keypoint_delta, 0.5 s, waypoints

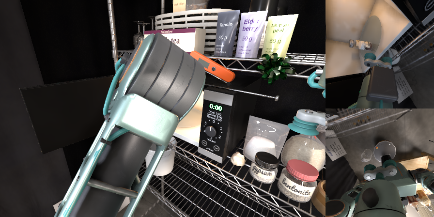R 207 109 174, 0 100 0, 74 0 -67, 40. L 26 315 587, 55 49 68, -6 83 -55, 40. Camera 385, 0 38 92, 100 0 0

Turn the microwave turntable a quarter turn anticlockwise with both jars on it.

R501500501 L494501494501500500500500500
